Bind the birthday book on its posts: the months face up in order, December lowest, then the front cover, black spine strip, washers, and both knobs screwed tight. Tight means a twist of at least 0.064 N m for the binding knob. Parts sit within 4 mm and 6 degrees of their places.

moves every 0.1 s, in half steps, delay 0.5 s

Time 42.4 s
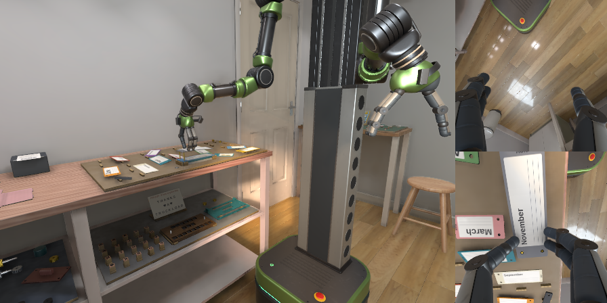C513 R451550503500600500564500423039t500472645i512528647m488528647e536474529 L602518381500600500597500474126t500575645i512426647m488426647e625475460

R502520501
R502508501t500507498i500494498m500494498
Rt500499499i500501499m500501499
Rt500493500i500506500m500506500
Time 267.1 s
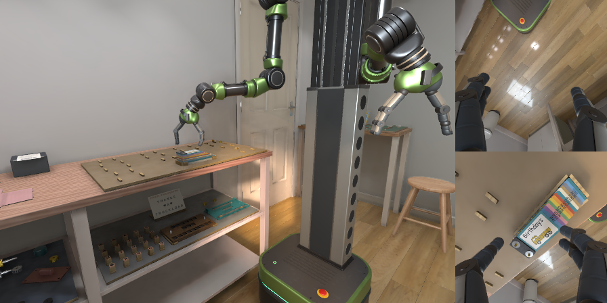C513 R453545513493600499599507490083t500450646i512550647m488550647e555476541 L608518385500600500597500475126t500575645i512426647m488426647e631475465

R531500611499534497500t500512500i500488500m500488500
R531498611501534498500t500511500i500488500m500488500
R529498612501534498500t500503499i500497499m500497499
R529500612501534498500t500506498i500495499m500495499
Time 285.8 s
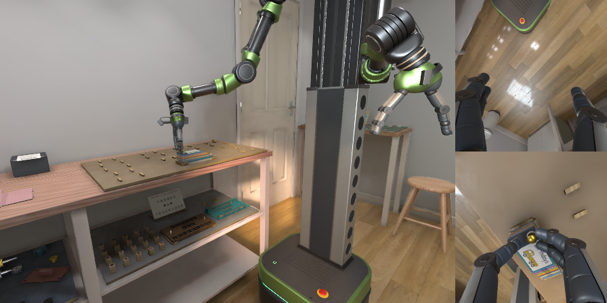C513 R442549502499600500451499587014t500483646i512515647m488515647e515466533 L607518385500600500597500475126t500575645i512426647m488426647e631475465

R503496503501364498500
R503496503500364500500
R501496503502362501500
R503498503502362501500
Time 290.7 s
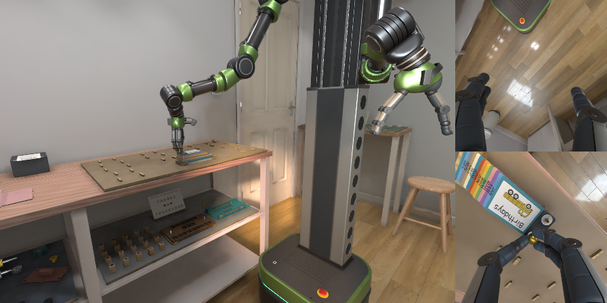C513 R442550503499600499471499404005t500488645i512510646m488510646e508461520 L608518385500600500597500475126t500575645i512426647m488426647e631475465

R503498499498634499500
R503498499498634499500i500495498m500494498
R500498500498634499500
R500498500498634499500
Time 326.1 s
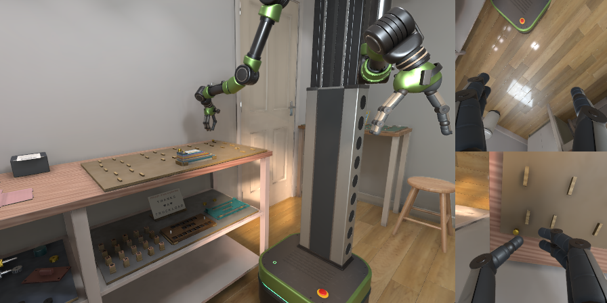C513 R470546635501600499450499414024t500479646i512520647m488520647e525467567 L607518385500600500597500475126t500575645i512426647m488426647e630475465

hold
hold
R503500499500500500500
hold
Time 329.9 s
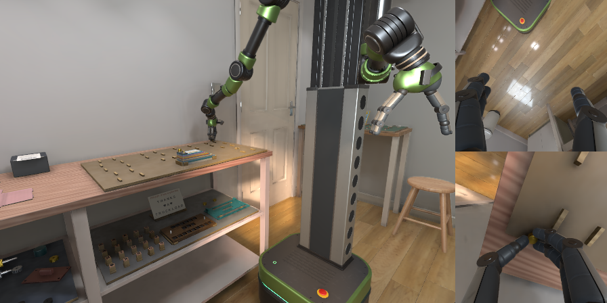C513 R471564642500600500466500406005t500488645i512511647m488510647e518461576 L607518386500600500597500475126t500575645i512426647m488426647e630475465

hold
hold
hold
R503476499500492500500
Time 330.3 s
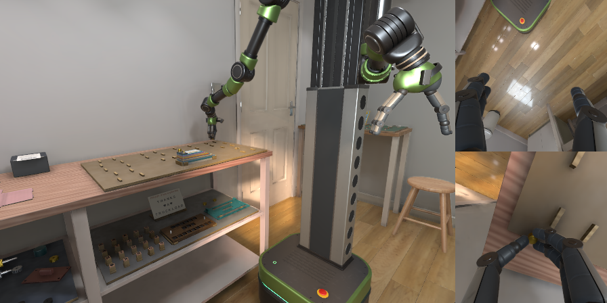C513 R471561642500600500466500406005t500488645i512511646m488510647e521463573 L607518386500600500597500475126t500575645i512426647m488426647e630475465

R500454494500484500500
R498430478500472500500
R496420455500464500500
R494434427500458500500
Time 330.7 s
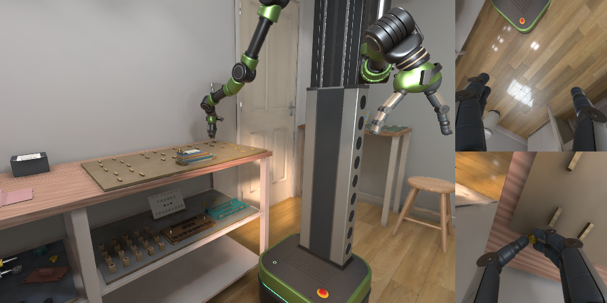C513 R471559642500600500466500406005t500488645i512511646m488510647e521464573 L607518386500600500597500475126t500575645i512426647m488426647e630475465

R491456404500454500500
R488480390500454500500
R487492385500454500500
R487498385499454502500
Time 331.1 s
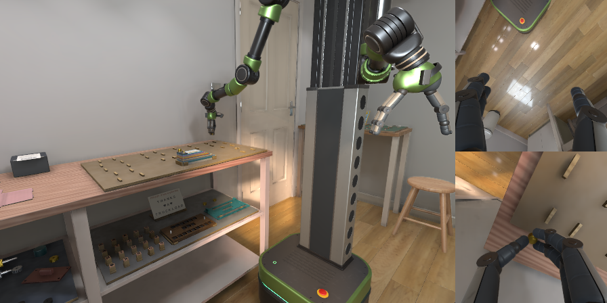C513 R471549639500600500480500402005t500488645i512511646m488510647e528468566 L607518386500600500597500475126t500575645i512426647m488426647e630475465

R487498385499454502500
R487498385499454502500
R486498383498454499500
R486500383498454499500
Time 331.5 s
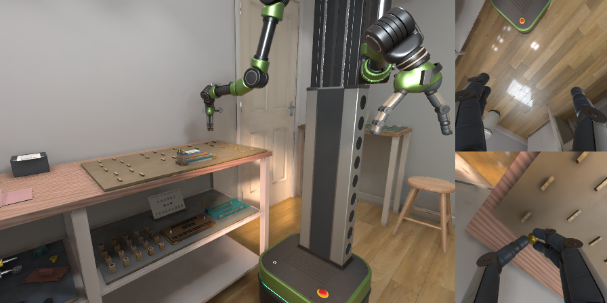C513 R469544624500600500503500400005t500488645i512511646m488510647e536472556 L608518385500600500597500475126t500575645i512426647m488426647e630475465

R485500385498454499500
R487500385499454502500
R487500385499454502500
R487500385497454501500
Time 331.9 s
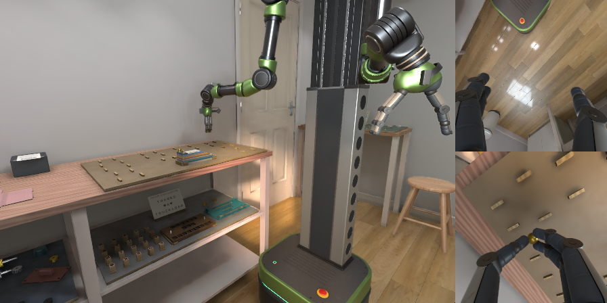C513 R465544601500600501534501406005t500488645i512511646m488510647e547475545 L607518385500600500597500475126t500575645i512426647m488426647e631475465

R485498385498454499500
R485498385498454499500
R485500385497454501500
R487500385497454501500
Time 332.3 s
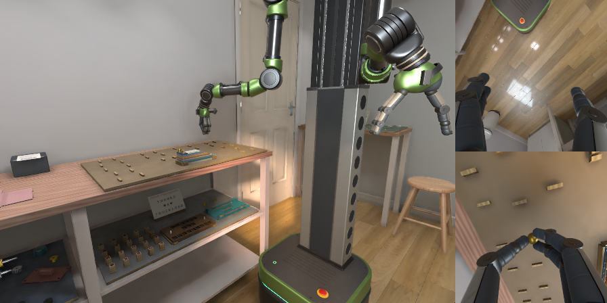C513 R462544581500600501559501419005t500488645i512511646m488510647e554476541 L607518385500600500597500475126t500575645i512426647m488426647e631475465

R487500385497454501500
R487498385500454500500
R485498385498454499500
R485498385498454499500
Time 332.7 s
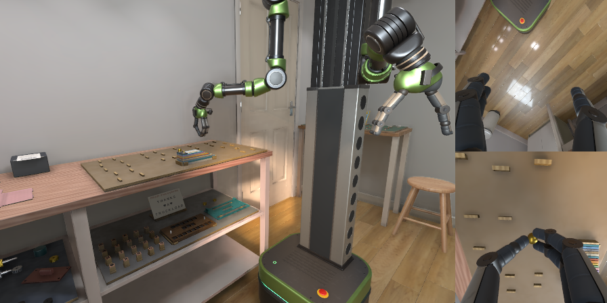C513 R459544560500600501579500439005t500488645i512511646m488510647e558476541 L608518385500600500597500475126t500575645i512426647m488426647e631475465

R485498385497454501500
R485500385497454501500
R485498385497454501500
R485498385498454499500
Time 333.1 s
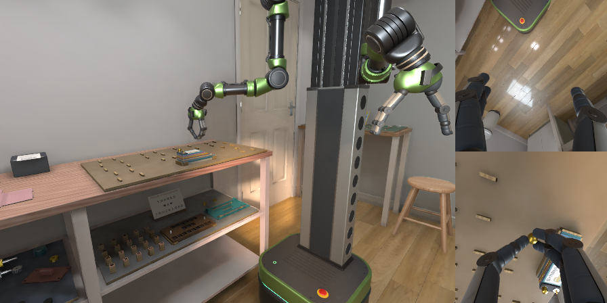C513 R456544540500600501593500463005t500488645i512511646m488510647e558476541 L608518385500600500597500475126t500575645i512426647m488426647e630475465

R487500385498454499500
R486500389498456499500
R487504398497460501500
R491512419498468499500
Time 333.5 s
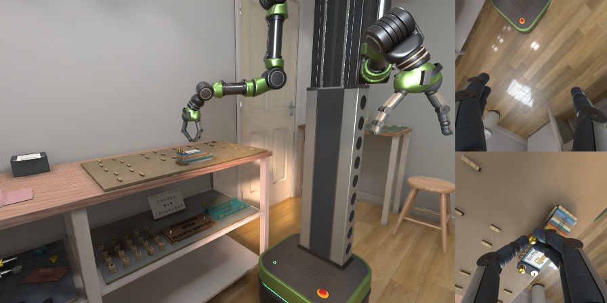C513 R453544522500600501599500486005t500488645i512511646m488510647e555476541 L608518385500600500597500475126t500575645i512426647m488426647e630475465

R494518444498476499500
R497516471500486500500
R500512489
R501506498499498502500
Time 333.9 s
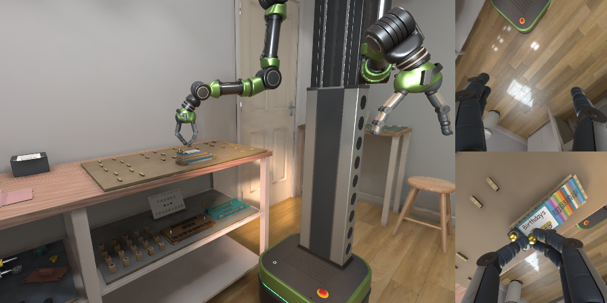C513 R450544500500600501599500516005t500488645i512511646m488510647e546475537 L608518385500600500597500475126t500575645i512426647m488426647e631475465

hold
hold
hold
hold
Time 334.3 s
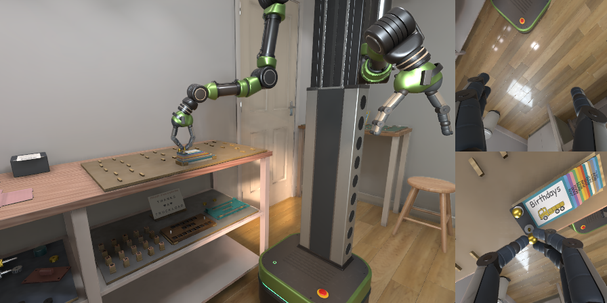C513 R449547493500600501596500527005t500488645i512511646m488510647e542474535 L608518385500600500597500475126t500575645i512426647m488426647e631475465

hold
hold
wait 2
R496500509
R492502516
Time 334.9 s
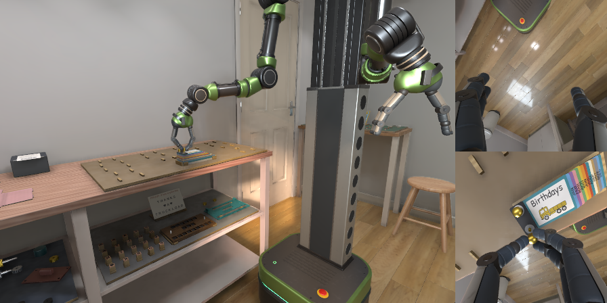C513 R449548493500600500596500527005t500488645i512511646m488510647e542474535 L608518385500600500597500475126t500575645i512426647m488426647e631475465

R492502516
R494502509
R499502504
hold
R502502501
R502504501
R502504501
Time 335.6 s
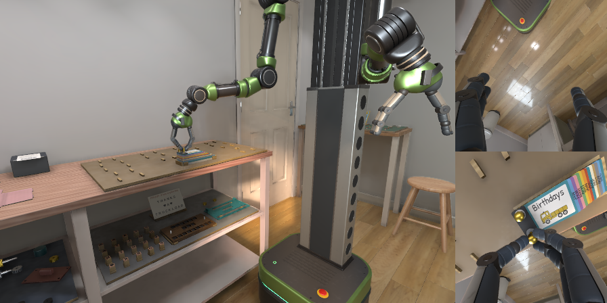C513 R448548494500600500596500527005t500488645i512511646m488510647e542474535 L608518385500600500597500475126t500575645i512426647m488426647e631475465

R502504501
hold
R502502501
hold
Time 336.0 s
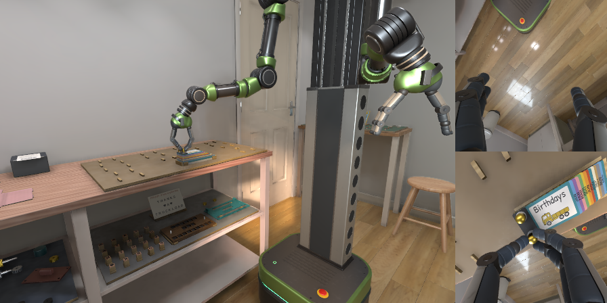C513 R448549495500600500596500527005t500488645i512511646m488510647e541474535 L608518385500600500597500475126t500575645i512426647m488426647e631475465

hold
R501498503498522499500
R501500503498548499500
R501500503500578500500
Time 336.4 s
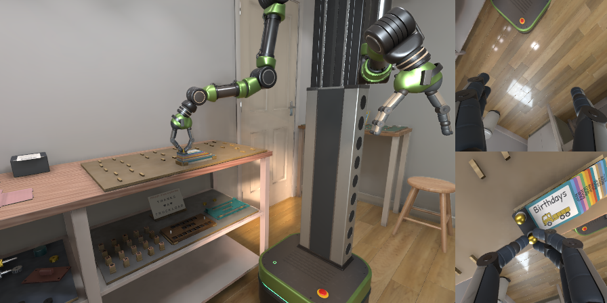C513 R448550495500600500596500527005t500488645i512511646m488509646e541474535 L608518385500600500597500475126t500575645i512426647m488426647e631475465

R501500503502598501500
R501498503502614501500
R501498503500624500500
R500498504499630502500
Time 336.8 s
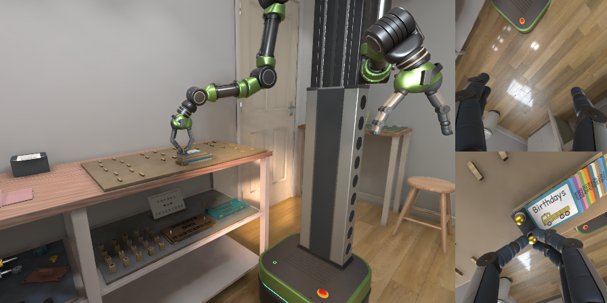C513 R448550495500600500598500521005t500488645i512511646m488509646e541474535 L608518385500600500597500475126t500575645i512426647m488426647e631475465

R502500505501634503500
R503498503502634501500
R503498503503634499500
R503498503501632498500
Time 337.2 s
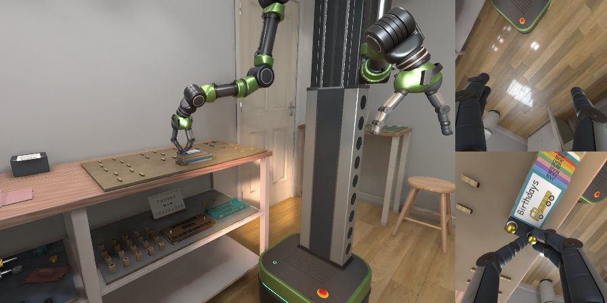C513 R448550495501600500593499463005t500487645i512510646m488509646e537473531 L608518385500600500597500475126t500575645i512426647m488426647e631475465

R503498503501632498500
R503498503500632500500
R503498503501634498500
R504498501501634498500
